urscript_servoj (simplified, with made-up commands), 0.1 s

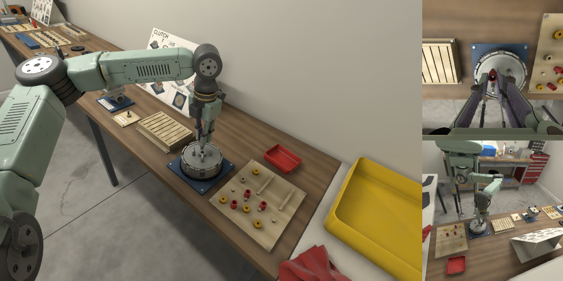R joints -67 100 81 100 78 97 -43, 710 136 112, 1 0 -100, 14 -99 0, 16. Torso joints 618. Base. Camera 378 -246 547, 52 54 -66, 76 -64 8
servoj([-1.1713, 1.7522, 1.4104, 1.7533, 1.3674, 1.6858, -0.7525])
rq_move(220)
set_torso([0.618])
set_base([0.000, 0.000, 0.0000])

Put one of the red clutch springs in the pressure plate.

servoj([-1.1732, 1.7442, 1.4187, 1.7593, 1.3759, 1.6770, -0.7541])
rq_move(229)
